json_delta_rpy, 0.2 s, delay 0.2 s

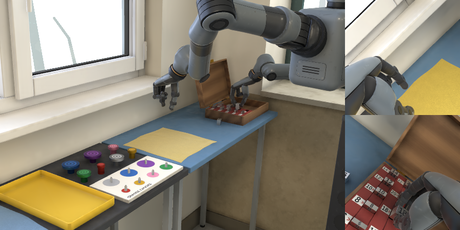R 521 -199 67, -2 5 -100, 99 16 -1, 12, tips 16 33 123, 25 61 125, 6 61 124, -13 42 57. L 519 292 159, 1 0 -100, -100 0 -1, 19, tips 16 -22 124, 26 -71 125, 6 -44 75, -13 -40 67. Base. Camera -543 1459 618, 63 -71 -30, -74 -67 3

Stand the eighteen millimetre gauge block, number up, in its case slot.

{"right": {"position": {"x": -1.3, "y": 1.0, "z": -3.5}, "rotation": {"roll": -1.1, "pitch": -2.6, "yaw": 0.0}, "grip": 0.01}}
